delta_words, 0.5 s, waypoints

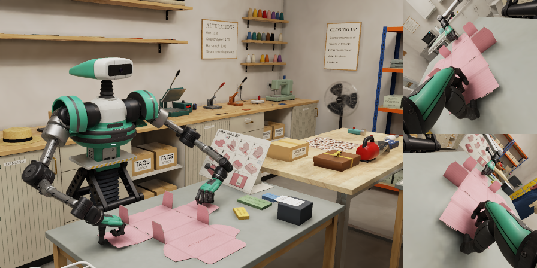R -327 719 1391, 11 99 12, 69 -16 70, 27, tips 17 16 108, 17 72 107, 7 43 74, -10 40 66, -21 39 59. L 23 720 1747, -11 99 -11, 68 15 71, 27, tips 18 -16 108, 17 -72 108, 7 -44 74, -10 -40 66, -21 -39 60. Base. Camera 726, 0 21 98, 100 -1 0

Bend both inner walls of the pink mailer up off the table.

R right 38 up 77 away 40 tipaway 3 tipright 3 close 9t499508497i500500500m500500499r500499499l500500500 L left 40 up 78 near 40 tipnear 4 tipleft 4 close 9t498491496i500500500m500500500r500500500l500500500 B500500500
